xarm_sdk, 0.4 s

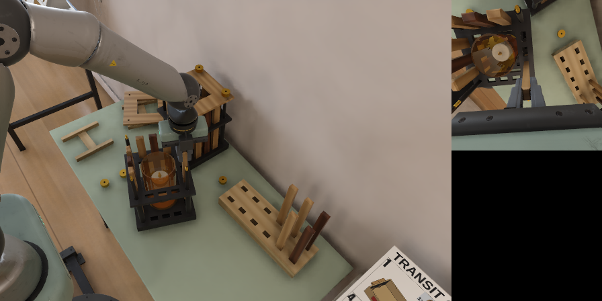R 505 34 268, 0 0 -100, 91 -41 -1, 11. Base. Camera 214 -436 985, 42 46 -78, 78 -62 6
arm.set_servo_cartesian([504.6, 34.2, 267.7, -179.7, -0.1, 65.9])
arm.set_gripper_position(85)
base.move(0.0, 0.0, 0.0)

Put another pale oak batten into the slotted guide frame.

arm.set_servo_cartesian([504.3, 34.3, 225.8, -179.8, -0.1, 65.9])
arm.set_gripper_position(0)
base.move(0.0, 0.1, 0.0)
